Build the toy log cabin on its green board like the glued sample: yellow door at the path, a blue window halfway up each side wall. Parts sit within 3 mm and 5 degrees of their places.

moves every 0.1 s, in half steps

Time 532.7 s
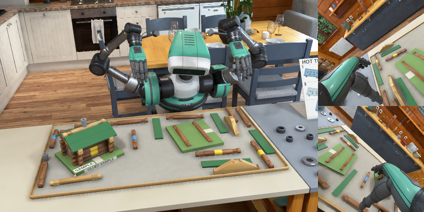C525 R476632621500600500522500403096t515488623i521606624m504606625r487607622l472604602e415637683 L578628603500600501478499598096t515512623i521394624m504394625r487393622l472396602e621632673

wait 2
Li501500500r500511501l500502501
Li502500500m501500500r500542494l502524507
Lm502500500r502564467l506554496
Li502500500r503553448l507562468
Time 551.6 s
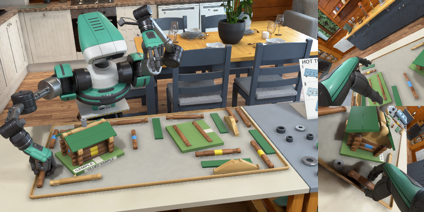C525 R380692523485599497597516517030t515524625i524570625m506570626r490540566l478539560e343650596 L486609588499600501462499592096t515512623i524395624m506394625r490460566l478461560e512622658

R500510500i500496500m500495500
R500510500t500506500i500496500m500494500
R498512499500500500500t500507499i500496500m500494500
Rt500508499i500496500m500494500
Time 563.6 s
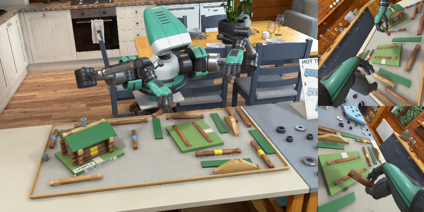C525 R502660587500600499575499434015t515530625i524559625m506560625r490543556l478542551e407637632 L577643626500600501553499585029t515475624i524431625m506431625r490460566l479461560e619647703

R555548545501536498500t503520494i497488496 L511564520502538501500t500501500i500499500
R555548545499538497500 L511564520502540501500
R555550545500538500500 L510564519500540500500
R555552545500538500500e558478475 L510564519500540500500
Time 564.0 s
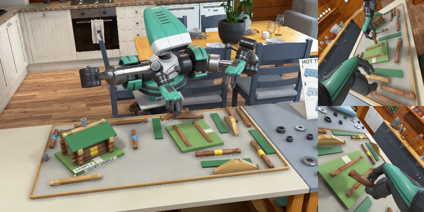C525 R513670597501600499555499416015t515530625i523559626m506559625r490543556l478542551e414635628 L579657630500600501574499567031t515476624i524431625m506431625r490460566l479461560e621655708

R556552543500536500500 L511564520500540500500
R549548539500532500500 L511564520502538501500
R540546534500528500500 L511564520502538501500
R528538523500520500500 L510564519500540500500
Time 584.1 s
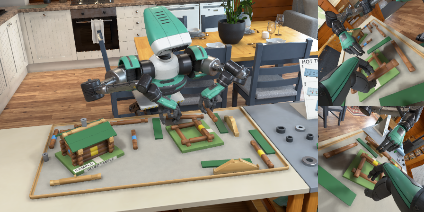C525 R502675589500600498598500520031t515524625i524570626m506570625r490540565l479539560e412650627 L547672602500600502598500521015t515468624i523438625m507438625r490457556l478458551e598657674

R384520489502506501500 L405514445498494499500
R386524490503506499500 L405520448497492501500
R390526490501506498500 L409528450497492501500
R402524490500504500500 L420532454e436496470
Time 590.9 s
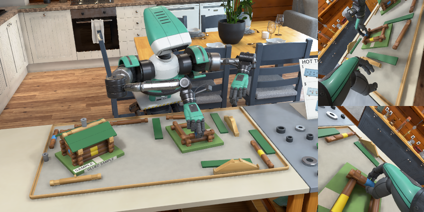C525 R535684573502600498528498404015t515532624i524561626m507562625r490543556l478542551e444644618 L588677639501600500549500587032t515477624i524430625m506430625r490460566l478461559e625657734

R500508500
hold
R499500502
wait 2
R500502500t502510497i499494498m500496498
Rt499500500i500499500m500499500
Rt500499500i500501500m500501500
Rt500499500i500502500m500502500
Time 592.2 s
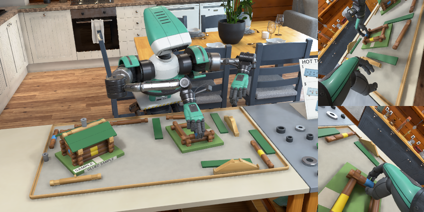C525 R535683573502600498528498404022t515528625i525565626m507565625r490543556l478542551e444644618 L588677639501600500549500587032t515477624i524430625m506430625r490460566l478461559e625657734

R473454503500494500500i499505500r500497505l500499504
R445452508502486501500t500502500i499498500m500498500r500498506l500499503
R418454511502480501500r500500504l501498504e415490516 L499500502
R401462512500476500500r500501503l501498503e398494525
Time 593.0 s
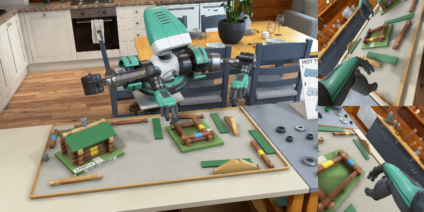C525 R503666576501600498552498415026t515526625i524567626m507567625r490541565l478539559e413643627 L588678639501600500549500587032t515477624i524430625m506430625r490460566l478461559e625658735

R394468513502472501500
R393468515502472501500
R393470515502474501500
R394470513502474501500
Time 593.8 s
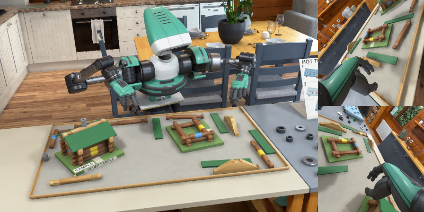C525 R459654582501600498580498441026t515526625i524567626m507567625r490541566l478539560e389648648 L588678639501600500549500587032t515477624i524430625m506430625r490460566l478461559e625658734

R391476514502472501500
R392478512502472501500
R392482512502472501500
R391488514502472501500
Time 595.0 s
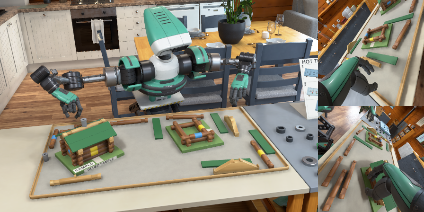C525 R395665589500600499600500492026t515526625i524567626m507567625r490541566l478539560e382651661 L588678639501600500549500587032t515477624i524430625m506430625r490460566l478461559e625658734

R430554510499482502500
R443542507499486502500
R450536506499488502500
R458532506501490503500
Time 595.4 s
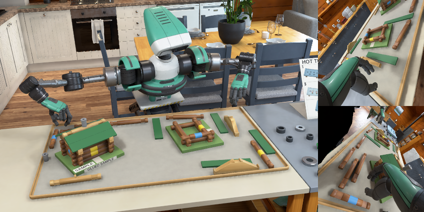C525 R382675590500600498600500503026t515526625i524567626m507567625r490541566l478539560e382652660 L588678639501600500549500587032t515477624i524430625m506430625r490460566l478461559e625658735

R469524505501492503500
R477516503500494500500e504494493
R480514502500496500500e504496493
R482514503500496500500e504498493
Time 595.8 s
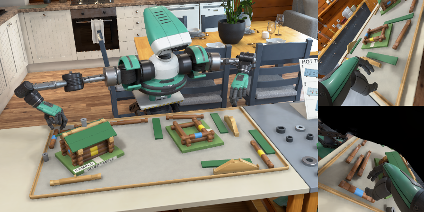C525 R377679591500600499600500507026t515526625i524567626m507567625r490541566l478539560e383651659 L588677639501600500549500587032t515477624i524430625m506430625r490460566l478461559e625657735

R482516503501496503500e503502495
R483514502499494502500e502500497
R483520502e501502494
R486526501500496500500e504506493
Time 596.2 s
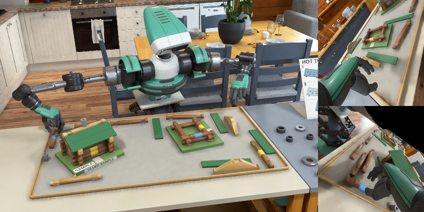C525 R372683592499600498599501511026t515526625i524567626m507567625r490541566l478539560e383651658 L588678639501600500549500587032t515477624i524430625m506430625r490460566l478461559e625657735

R491520499e503506495
R496508500e501502498
R499500502e500500500
Re500500500
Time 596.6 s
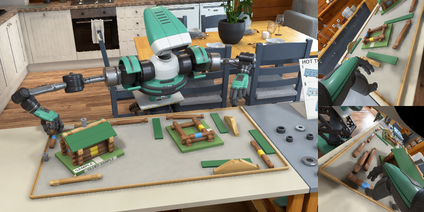C525 R371686591499600498599501512026t515526625i524567626m507567625r490541566l478539560e383652657 L588678639501600500549500587032t515477624i524430625m506430625r490460566l478461559e625658735

Re500500500
Re500498500
hold
hold
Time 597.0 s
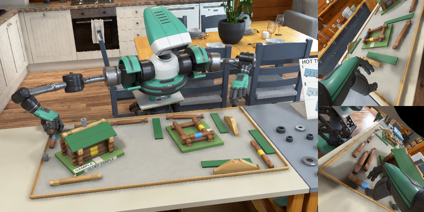C525 R371685591499600498599501512026t515526625i524567626m507567625r490541566l478539560e383652657 L588677639501600500549500587032t515477624i524430625m506430625r490460566l478461559e625657735

R503516499
R504534498499498497500
R501536498
R500524500t500504499i500495499m499498500
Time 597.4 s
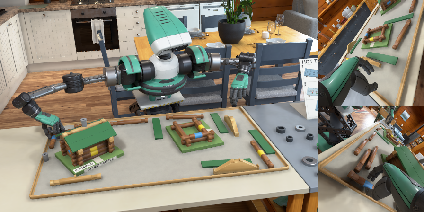C525 R372691591500600498599500513026t515526625i524567626m507567625r490541566l478539560e383652658 L588678639501600500549500587032t515477624i524430625m506430625r490460566l478461559e625657735

R497514501t500506499i500493499m499495500
R496508500t500506500i500494500
Ri500496500m500495500
Rt500498500i500501500m500495500
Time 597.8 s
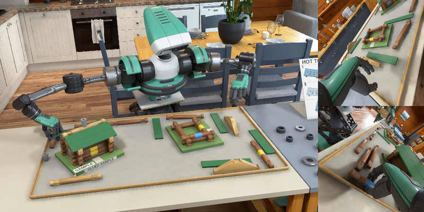C525 R371693591500600498599500513017t515530625i524562626m506562625r490541566l478539560e383652658 L588678639501600500549500587032t515477624i524430625m506430625r490460566l478461559e625657735

Rt500502499i500498499m501500500
Rt501509498i499495499m500498499r500500499l501500499
Rt502517495i499491498m500495497r500500497l501500497
Rt502521493i498490497m499492496
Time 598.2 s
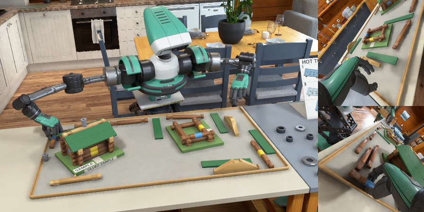C525 R371693591500600498599500513015t515531624i524561626m506562625r490541564l479539558e383652658 L588678639501600500549500587032t515477624i524430625m506430625r490460566l478461559e625657735

R500498500t502519494r500500497
R500482500i498489496m499492496r500500497l501501497
R504462500
R520442502500504500500m500492497r500500497
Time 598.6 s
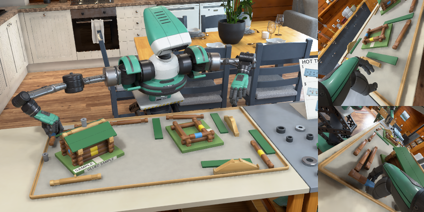C525 R372688591500600498599500513015t515531624i523561625m506561625r490540561l479540555e383652657 L588678639501600500549500587032t515477624i524430625m506430625r490460566l478461559e625657735

R539432504500510500500r500500497l500500498
R562428508500518500500
R580430509500522500500
R589432509501524498500r500501498l500501498
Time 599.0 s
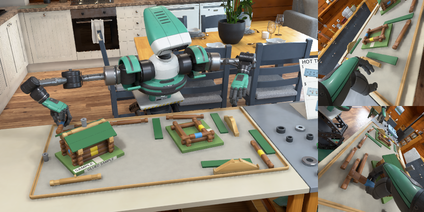C525 R383675592499600498600501502015t515531624i523561625m506561625r490540559l479540553e380650664 L588678639501600500549500587032t515477624i524430625m506430625r490460566l478461559e625657735

R592432509501524498500
R593434507499524497500
R595434508498524499500r500501499l500501499
R596440509499524497500
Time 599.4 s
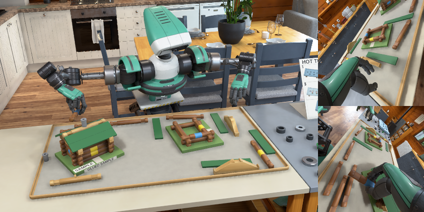C525 R405660594499600498599501483015t515531624i523561625m506561625r490542557l478541551e379648669 L588678639501600500549499587032t515477624i524430625m506430625r490460566l478461559e625657735

R601450509499526497500e499504502
R605458509499528497500r499501499l500501500
R608464509498528499500
R608468509500528500500
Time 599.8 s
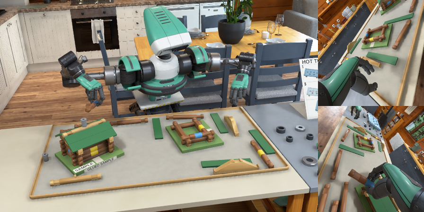C525 R423652596499600498594500466015t515531624i523561625m506561625r490542556l478542551e379649669 L588678639501600500549499587032t515477624i524430625m506430625r490460566l478461559e625657735

R610476510501528498500
R610492510499528497500
R610510510499530497500
R610524510498530499500
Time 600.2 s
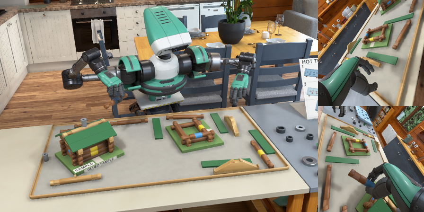C525 R449651599499600498584500445015t515531624i523561625m506561625r490543556l478542551e381649663 L588678639501600500549500587032t515477624i524430625m506430625r490460566l478461559e625657735

R610530510498528499500
R607532510498528499500
R607532510501528498500
R607534510500528500500e544506426
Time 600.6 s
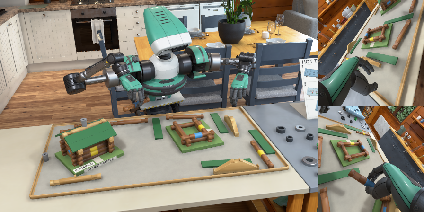C525 R471658601499600498571500430015t515531624i523561625m506561625r490543556l478542551e386651652 L588678639501600500549499587032t515477624i524430625m506430625r490460566l478461559e625657735

R607536510500528500500e556508422
R607534510498528499500e569506420
R607538510498528499500
R608536509498528499500
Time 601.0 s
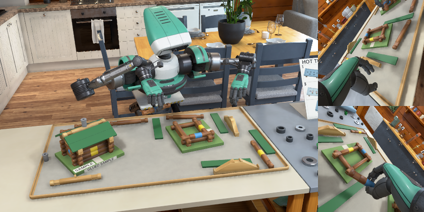C525 R493666603499600498556499417015t515531624i523561625m506561625r490543556l478542551e400652635 L588677639501600500549500587032t515477624i524430625m506430625r490460566l478461559e625657735

R607538510500528500500
R605538509500528500500
R602538510498526499500
R592536509498524499500
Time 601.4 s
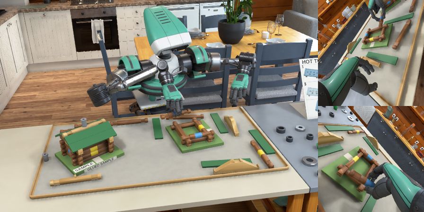C525 R515674605499600499539500408015t515531624i523561625m506561625r490543556l478542551e423654622 L588678639501600500549499587032t515477624i524430625m506430625r490460566l478461559e625657735

R576534509498520499500e586500475
R552532506499514502500
R529528502500508500500
R511518501
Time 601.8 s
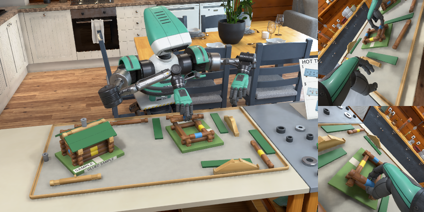C525 R525680606498600500530500405015t515531624i523561625m506561625r490543556l478542551e436655618 L588678639501600500549500587032t515477624i524430625m506430625r490460566l478461559e625657735

R502506501
R499500502498500499500
hold
hold
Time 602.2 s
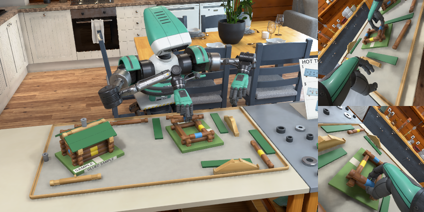C525 R525681606499600499530499405015t515531624i523561625m506561625r490543556l478542551e436656618 L588678639501600500549500587032t515477624i524430625m506430625r490460566l478461559e625657735

R498498499501500498500
R498500499502500497500
R497504501502500497500
R499508502
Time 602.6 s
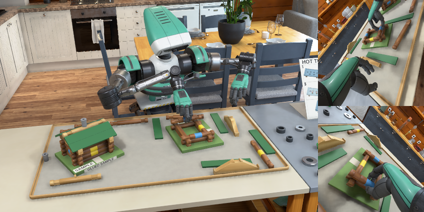C525 R525681606501600500530500405015t515531624i523561625m506561625r490543556l478542551e435656618 L588678639501600500549500587032t515477624i524430625m506430625r490460566l478461559e625657735

R500510500
R500512500500502500500
R500510500
R500508500
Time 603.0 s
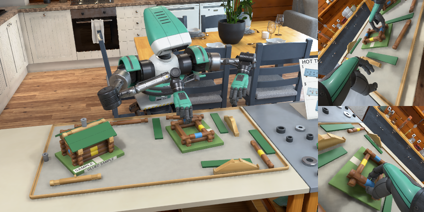C525 R525684606501600500529500404015t515531624i523561625m506561625r490543556l478542551e435658618 L588678639501600500549500587032t515477624i524430625m506430625r490460566l478461559e625657735

hold
hold
hold
R499502502t501509498i499495499m500496499 L500488500
Rt500501500i500499500m500499500 L500474500
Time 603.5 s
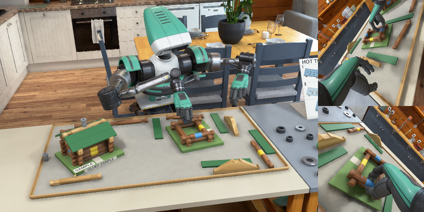C525 R525684606501600500529500404015t515531624i523561625m506561625r490543556l478542551e435658618 L588677639501600500549499587032t515477624i524430625m506430625r490460566l478461559e625657734

R499498502t500499500i500501500m500501500 L500456500
R500494500t500499500i500502500m500502500 L499446502
R500480500t500498500i500502500m500503500 L497434501
R499464497t500498500i500503500m500503500 L500430500
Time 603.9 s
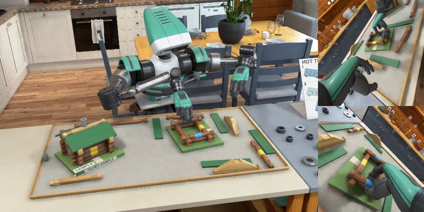C525 R525682606501600500529500404020t514529625i524563626m506564625r490543556l478542551e435657618 L588666639501600500549500587032t515477624i524430625m506430625r490460566l478461559e625656730

R505448487t500495500i500506500m500505500r500500503l500498503 L500440500
R510438474t501496500r500499504l500499503 L500456500
R519432455r500498507l501498506e525464496 L500478500
R524430442l501499503e532460497
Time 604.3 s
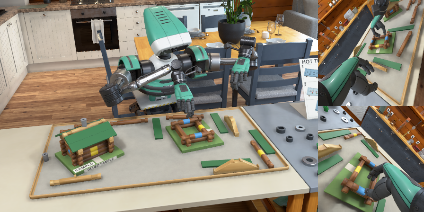C525 R526672602501600500529500404029t515525625i524568626m506568625r490542559l478541553e439652617 L588657639501600500549500587032t515477624i524430625m506430625r490460566l478461559e625654725

R528430435m500501500r500501504e538462499
R526432439r500500502l500500502
R520444449r500500502
R515458462r500499502
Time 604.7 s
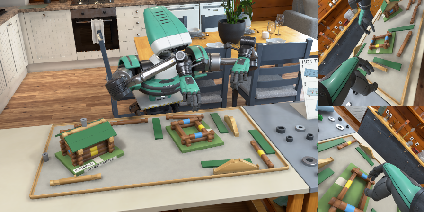C525 R532657588500600501530500405030t515524625i524569626m506569625r490541564l478540557e447645617 L588657639501600500549500587032t515477624i524430625m506430625r490460566l478461559e625654725

R507478479l500500502
R502492492
Rl501500501
Rl501499501
B500501499
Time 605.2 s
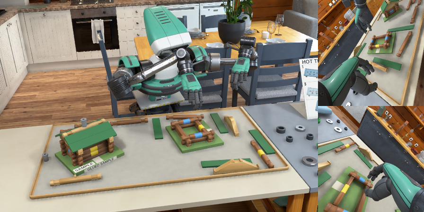C525 R533654585501600500530500404030t515524625i524569626m506569625r490540566l479540559e449643618 L588657639501600500549500587032t515477624i524430625m506430625r490460566l478461559e624654725

B502506492
B504515479
B508526463
B511536450
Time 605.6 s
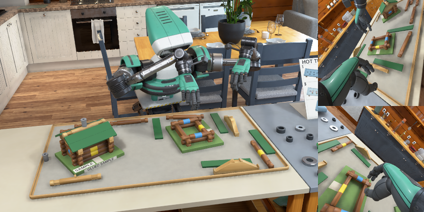C525 R530654584501600500524500403030t515524625i524569626m506569625r490540566l479539560e448643621 L588657635501600500554499584032t515477624i524430625m506430625r490460566l478461559e630654718

B514545438
B516550430
B517553425
B518554425
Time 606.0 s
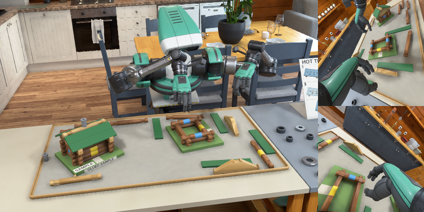C525 R522654580501600500505499400030t515524625i524569626m506569625r490540566l479539560e448643632 L589657618501600500569500572032t515477624i524430625m506430625r490460566l478461559e645654693

B517552427
B515547433
B512540443
B510532456
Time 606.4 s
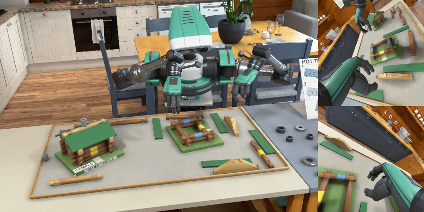C525 R512655577501600500486500401030t515524625i524569626m506569625r490540566l479539560e449643643 L585657602501600500582500557032t515477624i524430625m506430625r490460566l478461559e654654665

B506522470
B503511486
hold
L496496504
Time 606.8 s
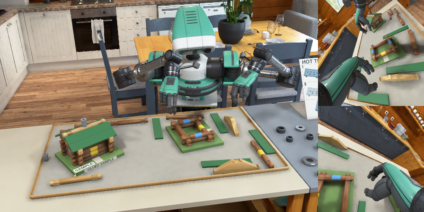C525 R510654577501600500480500402030t515524625i524569626m506569625r490540566l479539560e451643646 L584657598501600500585500553032t515477624i524430625m506430625r490460566l478461559e657654656

hold
hold
hold
hold
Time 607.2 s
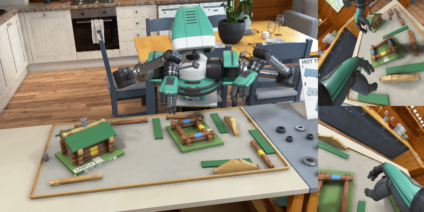C525 R510654577501600500480500402030t515524625i524569626m506569625r490540566l479539560e451643646 L584657598501600500585500553032t515477624i524430625m506430625r490460566l478461559e657654656

hold
R500500500
R500512498e506530490 L500512498e494522490
R500534496502500500500e515572476 L500532496502500500500e491556476
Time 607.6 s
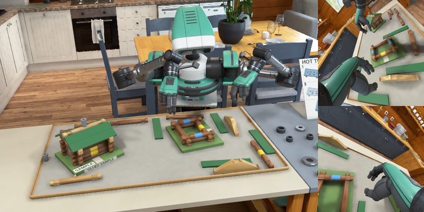C525 R509655577501600499480499402030t515524625i524569626m506569625r490540566l479539560e451645645 L584657598501600499585500553032t515477624i524430625m506430625r490460566l478461559e656656656

R500556496e519602466 L498552494e487582468
R500564494502500500500e519608464 L498560494e489588470
R502554498e519598468 L500554498e491584472
R502542502e519586468 L502544504e491576470
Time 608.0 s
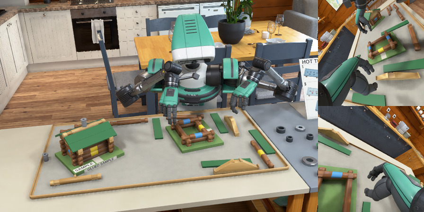C525 R509668575501600501480501402030t515524625i524569626m506569625r490540566l479539560e454667638 L584670597501600500585499553032t515477624i524430625m506430625r490460566l478461559e654673650

R502536504e511570472 L500538504e489572468
R500534504e496548478 L500534504e485570464
R500520504e490526480 L500522504e483564460
R506504496e502504500 L504502500
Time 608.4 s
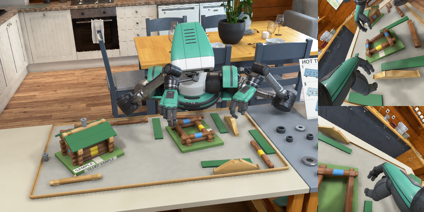C525 R509667578501600497480497402030t515524625i524569626m506569625r490540566l479539560e455671635 L584674597501600500585499553032t515477624i524430625m506430625r490460566l478461559e653683646

L504504500500500500500
hold
R500498498
hold
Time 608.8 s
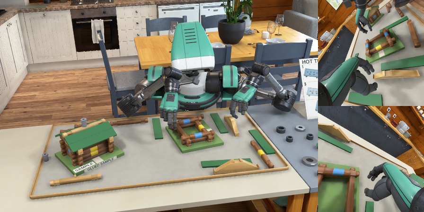C525 R509673576501600500480500402030t515524625i524569626m506569625r490540566l479539560e455676635 L584675598501600500585499553032t515477624i524430625m506430625r490460566l478461559e653683646

L502502498
Le504492504
hold
Le510486510
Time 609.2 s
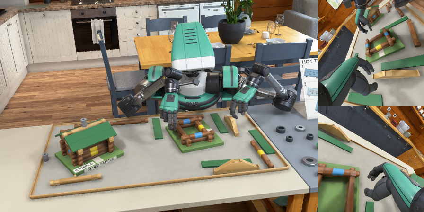C525 R509673576501600500480501402030t515524625i524569626m506569625r490540566l479539560e455676635 L584675597501600500585499553032t515477624i524430625m506430625r490460566l478461559e654682647

hold
hold
hold
hold
hold
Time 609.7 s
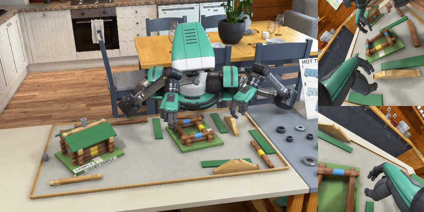C525 R510673576501600500480501402030t515524625i524569626m506569625r490540566l479539560e455676634 L584675597501600500585499553032t515477624i524430625m506430625r490460566l478461559e654681648

E487491
E469478
E454467
E458470
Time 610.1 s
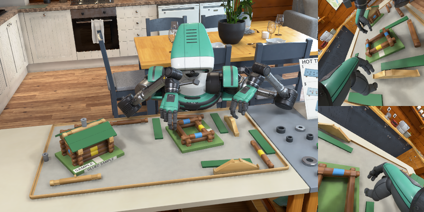C525 R510673576501600500480501402030t515524625i524569626m506569625r490540566l479539560e455676634 L584675597501600500585499553032t515477624i524430625m506430625r490460566l478461559e655681648

hold
hold
hold
hold
hold
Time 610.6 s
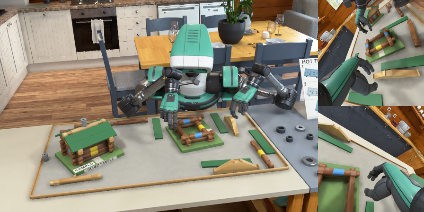C525 R509673576501600500480501402030t515524625i524569626m506569625r490540566l479539560e455676634 L584675597501600500585499553032t515477624i524430625m506430625r490460566l478461559e655681648

hold
hold
Le507488509
Le515472518
Le520462527
